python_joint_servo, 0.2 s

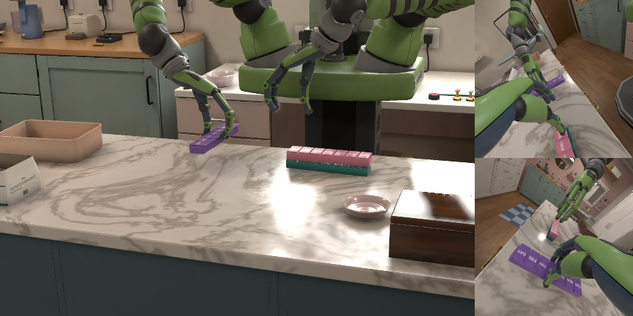R joints 25 50 32 92 -1 35 -90, 673 -143 64, 9 9 -99, 13 99 11, 39, tips 21 35 146, 24 88 146, 6 90 143. L joints 32 62 65 91 -46 56 -51, 640 80 131, 0 0 -100, 0 100 0, 63, tips 19 -26 147, 23 -104 144, 6 -104 144. Torso joints 518. Camera 2174 508 540, -89 -34 -31, -35 94 -3
right.servo_j([0.437, 0.877, 0.551, 1.602, -0.022, 0.614, -1.569])
right.gripper.move(0.039)
right.move_thumb(0.021, 0.035, 0.146)
right.move_index(0.024, 0.088, 0.146)
right.move_middle(0.006, 0.090, 0.143)
left.servo_j([0.561, 1.086, 1.134, 1.582, -0.804, 0.976, -0.884])
left.gripper.move(0.063)
left.move_thumb(0.019, -0.026, 0.147)
left.move_index(0.023, -0.104, 0.144)
left.move_middle(0.006, -0.104, 0.144)
torso.move(0.518)

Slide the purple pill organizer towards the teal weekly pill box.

right.servo_j([0.457, 0.889, 0.562, 1.621, -0.030, 0.628, -1.603])
right.gripper.move(0.025)
right.move_thumb(0.020, 0.041, 0.145)
right.move_index(0.024, 0.083, 0.146)
right.move_middle(0.006, 0.086, 0.143)
left.move_middle(0.006, -0.105, 0.144)
